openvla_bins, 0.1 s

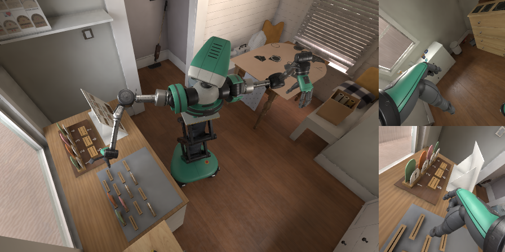R -549 225 1192, -20 69 70, -57 -66 48, 62, tips 15 -6 124, 15 99 125, 6 44 74, -10 40 66, -21 39 60. L 596 -155 1024, -6 61 79, -33 -76 56, 96, tips 15 12 123, 21 -106 124, 4 -106 125, -13 -107 122, -28 -104 102. Base. Camera 1268, 6 -61 -79

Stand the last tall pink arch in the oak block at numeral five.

128 128 128 128 128 128 165 128 128 128 128 128 128 128 128 128 128 128 128 128 128 128 128 128 128 128 128 128 255 128 128 128 128 128 128 128 128 128 128 128 128 128 128 128 142 134 127
